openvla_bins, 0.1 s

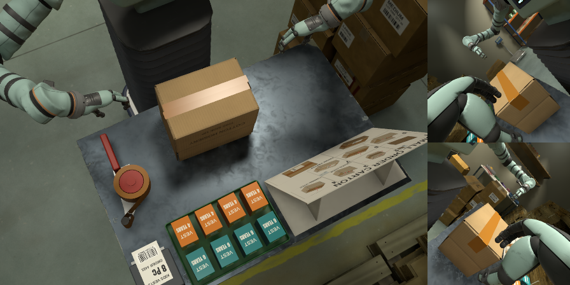R -262 -86 1099, 18 29 94, 91 -42 -4, 50, tips 13 8 104, 17 70 105, 3 71 105. L 222 -273 1185, -23 44 87, 89 -26 37, 64, tips 13 -1 104, 18 -77 105, 3 -77 106. Base. Camera 2092, 2 -37 -93

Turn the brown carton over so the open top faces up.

128 131 134 128 128 128 158 128 128 128 128 128 128 128 128 128 128 131 134 128 128 128 200 128 128 128 128 128 128 128 128 128 128 128 128
